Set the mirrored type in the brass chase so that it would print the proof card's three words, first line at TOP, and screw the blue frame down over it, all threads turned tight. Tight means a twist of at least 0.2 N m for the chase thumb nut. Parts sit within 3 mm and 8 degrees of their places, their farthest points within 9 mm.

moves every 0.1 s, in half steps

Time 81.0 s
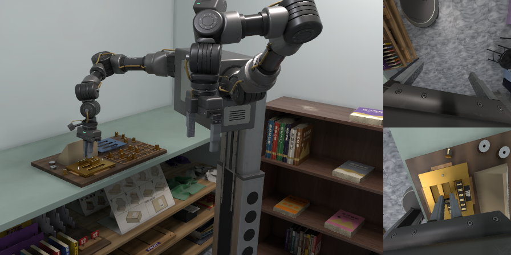C517 R391671673493599490420500560013e400576735 L511588498500600500548500412110e570509518

hold
R500512500
R500526500
R502532501
R502528501
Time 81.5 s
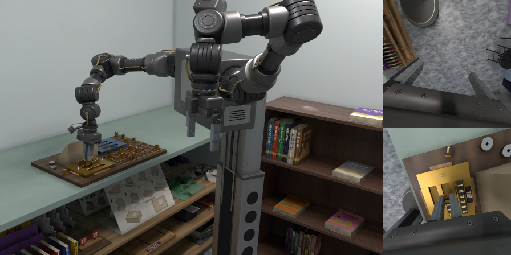C517 R392675673493599490420500560013e400579734 L511588498500600500548500412110e570509518

R503522503
R503518505
R503512505
R503508503
R503504503
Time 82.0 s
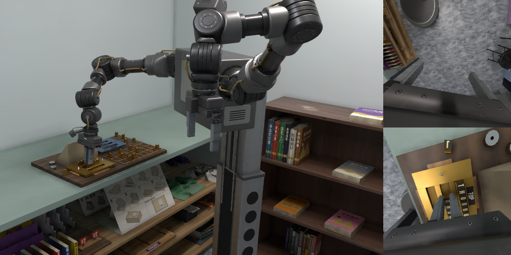C517 R392679673493599490420500560013e400581734 L511588499500600500548500412110e570509518

hold
hold
R500500500500500500511
hold
hold
hold
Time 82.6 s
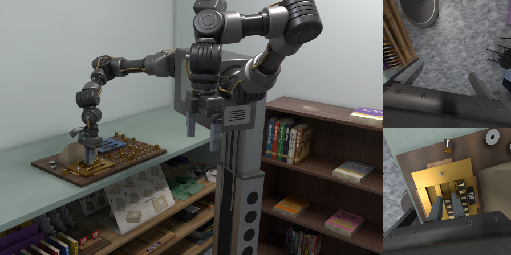C517 R392679674493599490420500560024e400581734 L511588499500600500548500412110e570509518

R502496501
R502476501
R506454508502506499500
R532452539506532495500
R566466572509564490500
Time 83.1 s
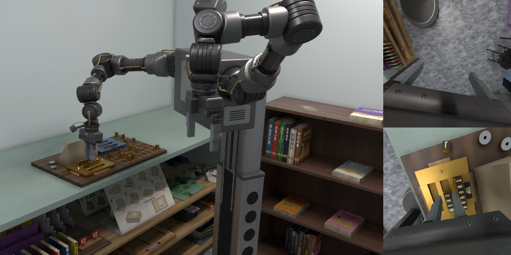C517 R394673676493599492425500566024e400578737 L511588498500600500548500412110e570509518

R591484594511588484500e523488557
R601494595510600482500e526494558
R611500588508606480500e531498564
R616504573504604478500
R607510555502590480500
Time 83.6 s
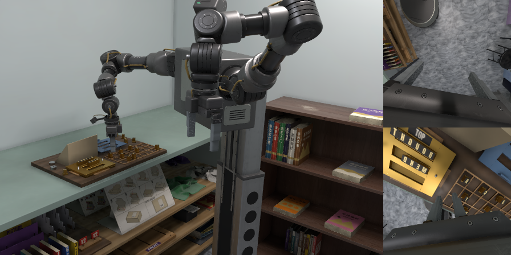C517 R416671696503600500487501599024e408577752 L511588499500600500548500412110e570509518

R590520540501570484500
R556524521499540489500
R526520510499516496500
R506512502
R500506500500500500500
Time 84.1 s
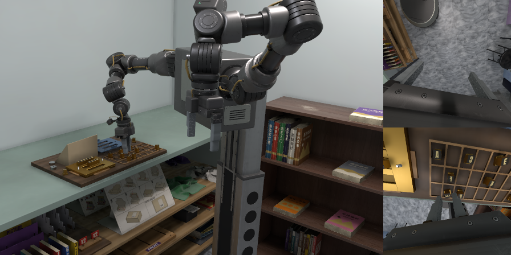C517 R431675703512599496528500596024e413580759 L511588499500600500548500412110e570509518

hold
hold
hold
R502512501
R502526501
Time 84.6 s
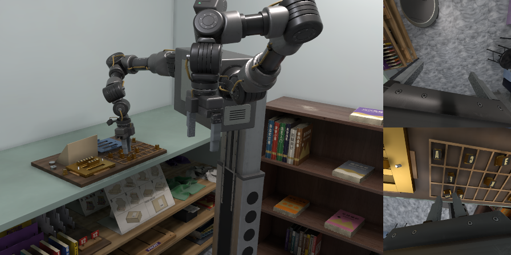C517 R431676703512599496528500596024e413581759 L511588499500600500548500412110e570509518

R502532501
R502526501
R500516500
R501508498500500500475
hold
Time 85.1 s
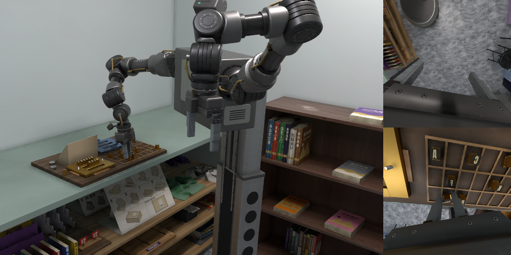C517 R432681703512599497528500596022e412584758 L511588499500600500548500412110e570509518

hold
R500500500
R500496500
R500478500
R497458497500496500500
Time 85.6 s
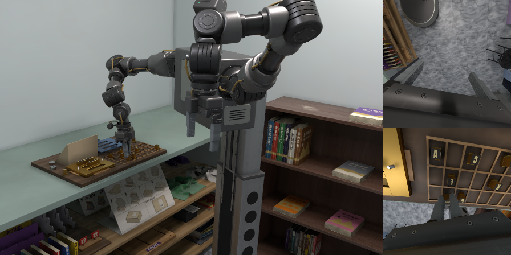C517 R432679702512599496528500596013e412583758 L511588499500600500548500412110e570509518

R475448480500478500500
R446448457500456500500e463468449
R419464436500434500500e448470422
R405484427500418500500e446480402
R400496424500410500500e449486393
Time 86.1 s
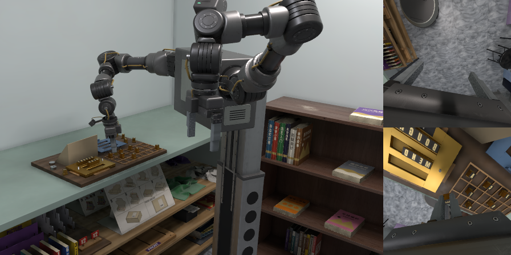C517 R416670690513599502480500598013e404577746 L511588498500600500548500412110e570509518

R400500424500410500500e454474390
R404500425499412502500e461472388
R405498427499414502500e470478393
R418500438499432502500e480488413
R435502451499454502500e489492434
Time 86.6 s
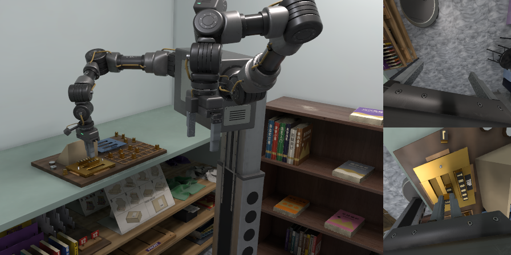C517 R393670673508599510424500565013e396572720 L511588498500600500548500412110e570509518

R461506469499476502500
R479506485
R493504496
hold
hold
hold
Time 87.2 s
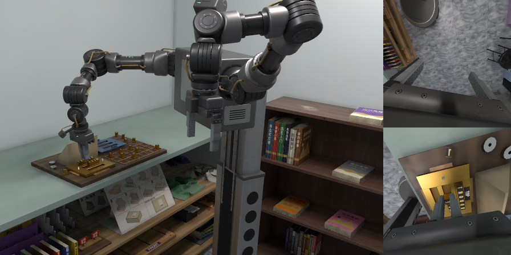C517 R389671670507599510420500560013e395572714 L511588499500600500548500412110e570509518

R500512500
R500524500
R500530500
R500528500
R502524501
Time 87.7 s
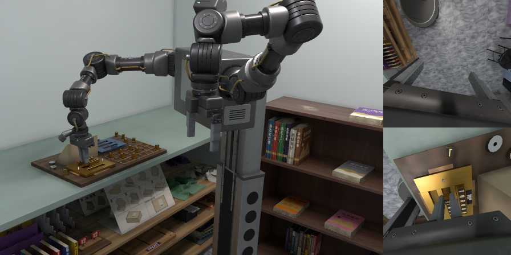C517 R389676670507599510420500560013e395575713 L511588499500600500548500412110e570509518

R503518503
R503510503
R503506505
R501504502
hold
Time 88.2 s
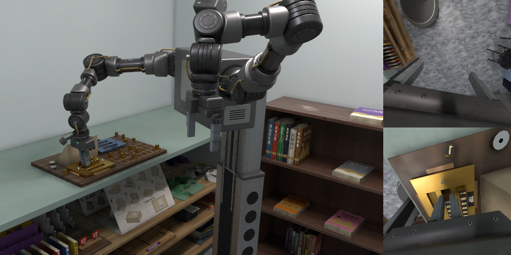C517 R390679671507599510420500560013e395577713 L511588499500600500548500412110e570509518

hold
R500500500500500500511
hold
hold
hold
R500496500
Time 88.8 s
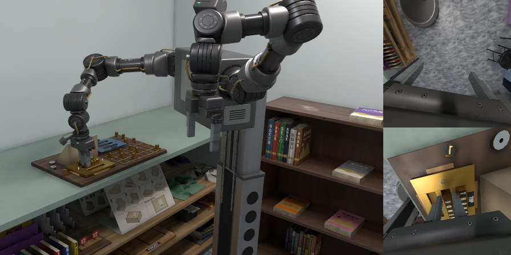C517 R390679670507599510420500560024e395577713 L511588499500600500548500412110e570509518

R502474501
R505452510500502500500
R522452546498512499500
R540468589498526501500
R554486619498540501500
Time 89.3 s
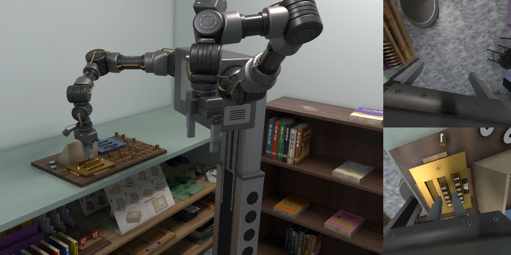C517 R392672676507599509423500564024e396572724 L511588498500600500548500412110e570509518

R558494626497550503500e547492644
R558500626497556503500
R557500624497556503500
R544498626499556504500
R521500630499556504500
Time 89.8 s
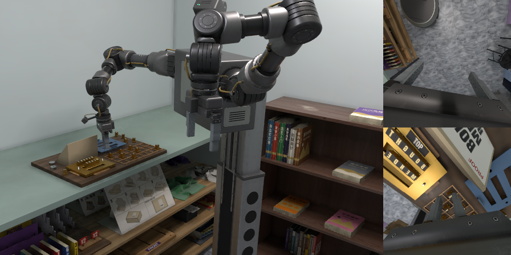C517 R407671709506600503461500592024e412572759 L511588498500600500548500412110e570509519

R476500620499556504500e582494596
R432502607499554504500
R394502581501554504500
R377502561503554505500
R366498535503556505500
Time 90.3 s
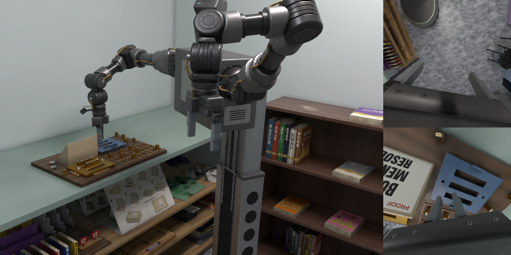C517 R394671732504600500502500600024e423572772 L511588499500600500548500412110e570509518

R362500521503554505500
R370506509501544504500
R389514502501532504500
R423520498501518504500
R457520496501508502500
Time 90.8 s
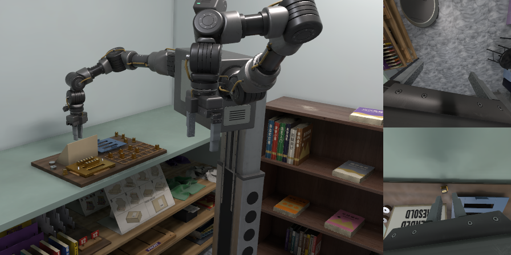C517 R363673736501600499539500592024e411574758 L511588499500600500548500412110e570509518

R485514495
hold
hold
hold
hold
hold
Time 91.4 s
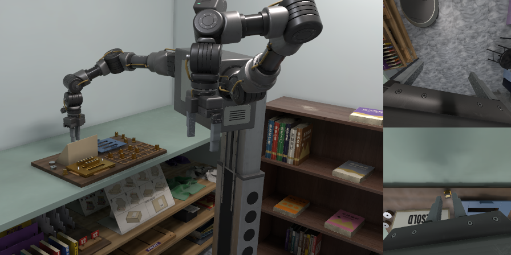C517 R361675736500600500540500592024e410575756 L511588499500600500548500412110e570509518

R500512500
R499526502e497506491
R501532502500498500500
R500528500
R501518498
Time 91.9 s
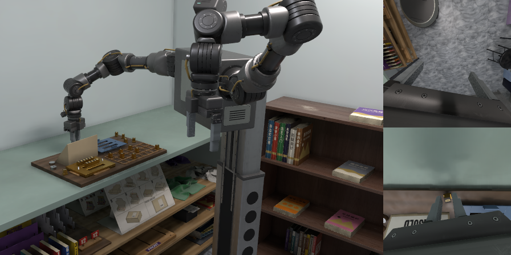C517 R361681736500600500539500592024e409577754 L511588499500600500548500412110e570509518

R500510500500500500475
hold
hold
hold
R500494500
